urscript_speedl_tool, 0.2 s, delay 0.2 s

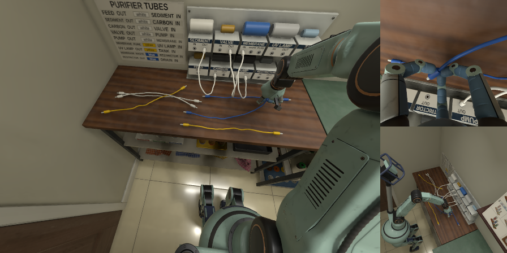R 383 518 456, 16 95 28, -88 1 48, 7, tips 0 -24 131, 3 0 132, -7 -1 132. Base. Head 6 60. Camera 565, 0 87 50, 100 0 0

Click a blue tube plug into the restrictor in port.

speedl(in_tool([-0.121, 0.052, 0.049, -0.31, -0.02, -0.95]), a=5)
rq_move(227)
set_thumb([0.000, -0.014, 0.009])
set_index([0.012, 0.007, 0.017])
set_middle([-0.013, 0.010, 0.020])
set_base([0.000, 0.000, 0.00])
set_head([0.00, 0.00])
